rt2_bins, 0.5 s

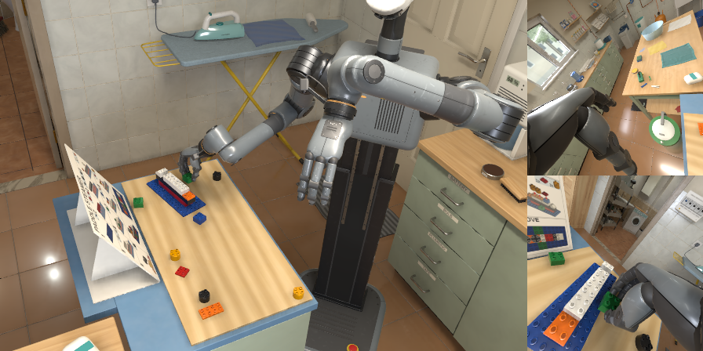R 176 -565 84, 10 -5 -99, -41 -91 1, 25, tips 16 26 123, 25 67 124, 6 68 125, -13 42 57. L 592 -45 538, 0 0 -100, -100 0 0, 96, tips 17 13 122, 29 -106 123, 6 -107 125, -18 -107 121. Camera 1415 114 1191, -75 -25 -62, -35 93 5

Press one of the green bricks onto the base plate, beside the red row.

0 122 119 104 129 129 118 227 129 128 128 128 127 128 128 128 128 128 129 127 128 128 128 128 128 128 0 128 128 128 128 128 128 128 128 128 128 128 128
